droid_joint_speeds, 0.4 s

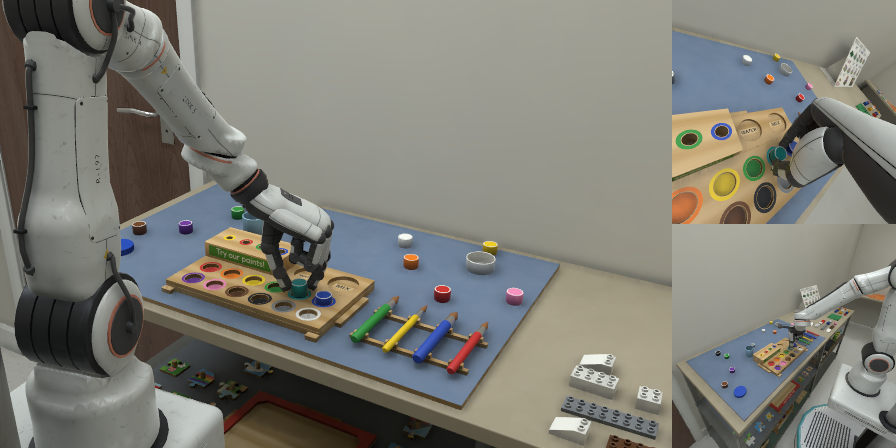R joints -7 2 132 -66 50 92, 520 -53 57, 0 0 -100, 52 -85 0, 12, tips 21 43 176, 22 88 178, 10 64 89, -14 61 80, -31 60 72. Torso joints 493. Base. Camera -509 -580 677, 84 37 -41, 41 -91 1

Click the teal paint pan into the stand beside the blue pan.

[0.00, 0.02, 0.01, -0.02, -0.02, 0.04, 0.92, -0.002, -0.037, 0.009, -0.005, 0.034, 0.009, 0.000, 0.000, 0.000, 0.000, 0.000, 0.000, 0.000, 0.000, 0.000, 0.000, 0.000, 0.000, 0.000]
